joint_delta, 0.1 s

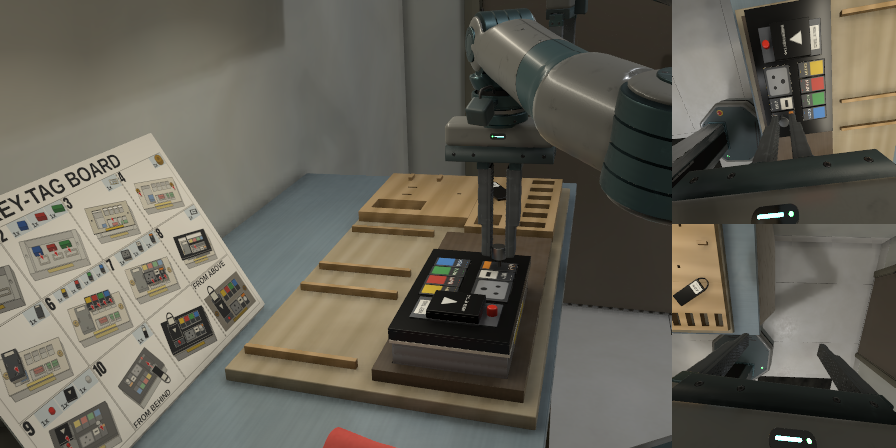R joints 101 62 -79 122 -75 104 -118, 476 -330 216, 0 0 -100, 0 -100 0, 128. L joints 85 75 -77 133 -86 97 -24, 420 378 113, 0 0 -100, 99 13 0, 18. Torso joints 619. Base. Camera 210 1177 469, 46 -81 -36, -88 -46 -7

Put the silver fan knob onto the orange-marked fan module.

L497500499502497497502482 B500500500
